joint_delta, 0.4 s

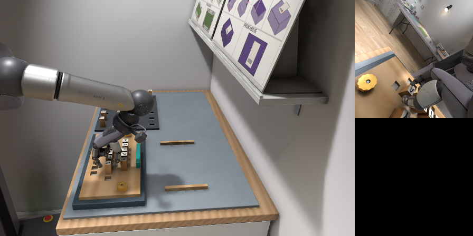R joints 131 57 26 75 -55 -107 -170, 395 -406 70, 0 -1 -100, -99 16 0, 17, tips 12 19 104, 13 59 105, 5 38 59, -8 34 53. Torso joints 750. Base. Camera 389 -1061 552, 26 84 -47, 96 -28 3

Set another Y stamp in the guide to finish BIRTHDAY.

R515498500497502484501501t500499500m500500503r500500502 B500500500
